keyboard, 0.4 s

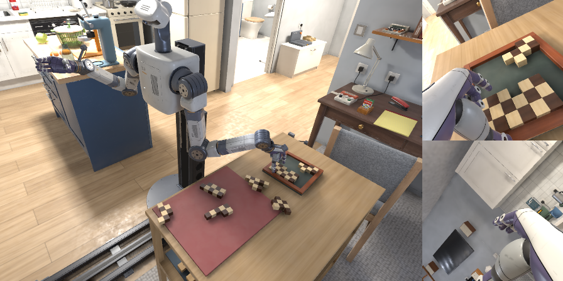R -675 420 1079, 30 -15 -94, -90 -37 -23, 96, tips 15 -12 123, 21 106 124, 4 106 125, -13 107 122, -28 104 102. L 380 837 931, 19 97 -18, -70 0 -72, 55, tips 15 1 124, 15 -95 125, 7 -44 74, -10 -40 64, -21 -39 59. Base. Camera 883, 3 60 80, 100 -5 0

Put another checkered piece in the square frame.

L> a40 r34 s32 k4 q8 l1 ring 0 0 2
